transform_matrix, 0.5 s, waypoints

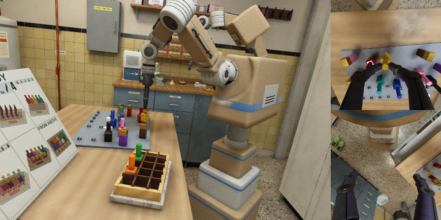R 280 50 1140, 0 0 -100, 0 100 0, 126, tips 0 -74 146, 0 74 147. L 268 432 970, 0 0 -100, -70 71 0, 11, tips 0 13 146, 0 -15 146. Base. Camera -418 1071 1223, 64 -72 -27, -73 -68 10
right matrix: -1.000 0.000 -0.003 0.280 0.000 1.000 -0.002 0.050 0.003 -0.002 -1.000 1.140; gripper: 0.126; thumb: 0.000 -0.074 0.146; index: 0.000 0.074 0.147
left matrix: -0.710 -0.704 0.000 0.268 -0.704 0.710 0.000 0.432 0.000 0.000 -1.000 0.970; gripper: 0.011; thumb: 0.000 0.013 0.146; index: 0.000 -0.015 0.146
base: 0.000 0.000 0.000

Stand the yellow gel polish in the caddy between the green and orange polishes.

right matrix: -1.000 -0.001 -0.001 0.279 -0.001 1.000 -0.002 0.051 0.001 -0.002 -1.000 1.140
left matrix: -0.852 -0.524 0.000 0.198 -0.524 0.852 0.001 0.504 -0.001 0.001 -1.000 1.023; gripper: 0.000; thumb: 0.000 -0.002 0.139; index: 0.000 0.008 0.135
